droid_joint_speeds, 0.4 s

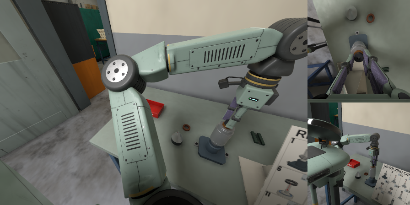R joints -51 121 61 111 50 102 -156, 568 -109 207, 0 0 -100, 99 -12 0, 24. Torso joints 600. Base. Camera 234 36 481, 71 33 -62, 42 -91 0

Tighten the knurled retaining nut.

[0.25, -0.36, -0.19, 0.00, 0.22, 0.34, 1.78, 0.89, 0.000, 0.000, 0.000, 0.000]
